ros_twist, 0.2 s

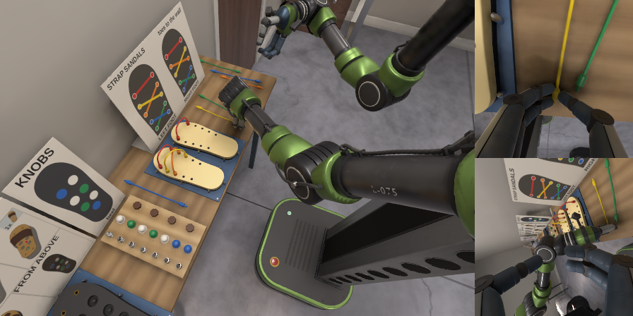R 468 -267 1099, 39 80 -45, -23 -39 -89, 29, tips 0 -24 130, 12 23 130, -12 23 131. L 481 -181 837, 0 0 -100, 0 -100 0, 5, tips 0 15 145, 12 -7 146, -12 -7 146. Base. Camera 304 363 1586, 16 -46 -87, -93 -37 3

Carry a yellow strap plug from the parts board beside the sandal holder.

right_twist: {linear: {x: 0.000, y: 0.000, z: 0.000}, angular: {x: 0.00, y: 0.00, z: 0.00}}
right_gripper: {position: 0.029}
right_thumb: {thumb_x: 0.000, thumb_y: 0.000, thumb_z: 0.000}
right_index: {index_x: 0.000, index_y: 0.000, index_z: 0.000}
right_middle: {middle_x: 0.000, middle_y: 0.000, middle_z: 0.000}
left_twist: {linear: {x: 0.000, y: 0.000, z: 0.000}, angular: {x: 0.00, y: 0.00, z: 0.00}}
left_gripper: {position: 0.000}
left_thumb: {thumb_x: 0.000, thumb_y: 0.022, thumb_z: 0.006}
left_index: {index_x: 0.000, index_y: -0.019, index_z: 0.009}
left_middle: {middle_x: 0.000, middle_y: -0.020, middle_z: 0.005}
cmd_vel: {linear: {x: 0.000, y: 0.000}, angular: {z: 0.00}}
